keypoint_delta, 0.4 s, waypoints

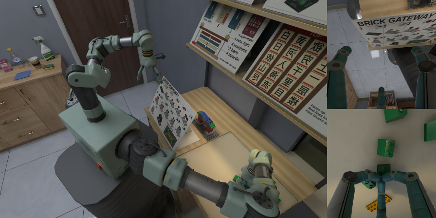R 347 920 367, 0 100 0, -30 0 -95, 4, tips 0 -11 133, 8 5 133, -9 5 133. L -124 608 911, 0 100 0, 76 0 -65, 142, tips 0 82 147, 71 -41 147, -71 -41 147. Base. Camera 944, -5 70 71, 100 8 0

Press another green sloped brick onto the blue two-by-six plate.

R499481502500500495502500504t500504497i494497495m506496495 L500500500500500500500500500 B500500500
